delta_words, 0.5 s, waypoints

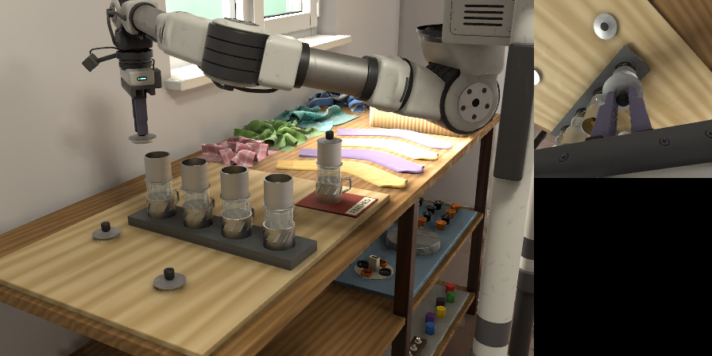R -258 314 1213, 0 100 0, -37 0 93, 16. Base. Camera 540, -1 33 94, 100 2 0

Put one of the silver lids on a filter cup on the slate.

R right 24 down 27 away 7 tipaway 0 close 7
